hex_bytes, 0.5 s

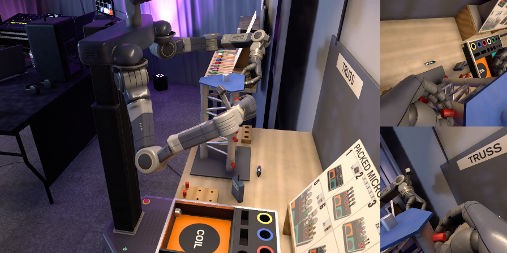R 175 503 1071, -15 36 92, 93 -25 25, 9, tips 15 35 124, 24 61 125, 6 57 125, -10 43 56, -22 42 51. L 216 498 1274, -82 34 -47, -55 -71 44, 10, tips 15 -34 125, 24 -58 125, 6 -59 126, -10 -42 56, -22 -42 51. Base. Camera 861, -1 49 87, 100 2 0

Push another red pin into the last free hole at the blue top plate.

7CF80276C800800800B9B7FC78F80280284280180287D8008057EA8437FC7F78307CA7F877680E7F4800B887FC86080380179180180079980380680D844809824843800800800
